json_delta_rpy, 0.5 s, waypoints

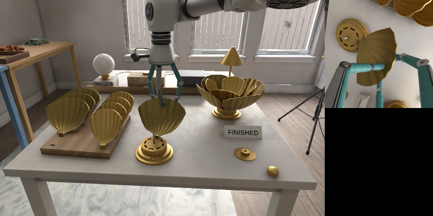R 496 -351 112, -2 -1 -100, 96 -27 -1, 33, tips 0 8 190, 25 17 201, -26 17 202. Base. Camera -160 -340 418, 90 -1 -43, -2 -100 -1

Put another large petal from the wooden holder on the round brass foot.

{"arm": {"position": {"x": 31.8, "y": 36.7, "z": 52.0}, "rotation": {"roll": 0.0, "pitch": 0.3, "yaw": 0.8}, "grip": 0.39, "thumb": {"thumb_x": 0.0, "thumb_y": -41.2, "thumb_z": 8.4}, "index": {"index_x": 16.2, "index_y": 6.8, "index_z": -0.5}, "middle": {"middle_x": -13.7, "middle_y": 6.2, "middle_z": -1.6}}, "base": {"forward": -0.1, "left": -0.1, "turn_left": 0.0}}
